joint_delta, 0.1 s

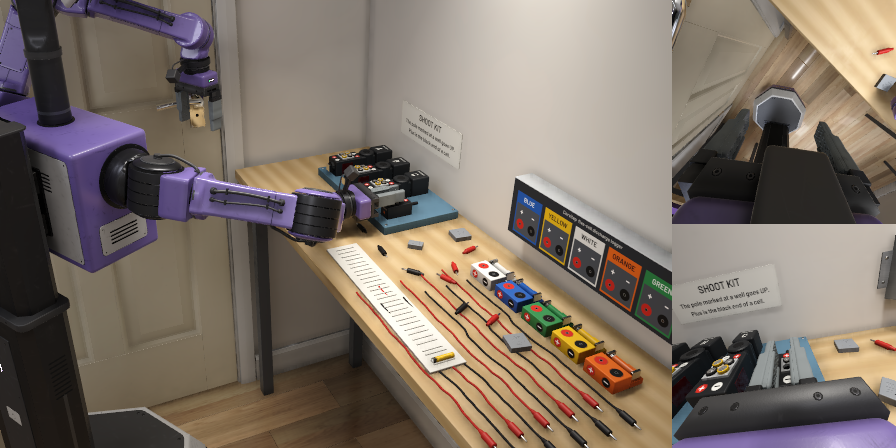R joints 78 64 74 102 -45 86 91, 646 -417 78, 88 -48 0, -48 -88 0, 19. L joints 154 6 45 95 1 -85 74, 440 20 226, 0 0 -100, 0 -100 0, 94. Torso joints 650. Base. Camera -684 -1182 823, 72 51 -48, 58 -81 1

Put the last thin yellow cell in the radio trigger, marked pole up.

R507510502513509497487500 B500500500
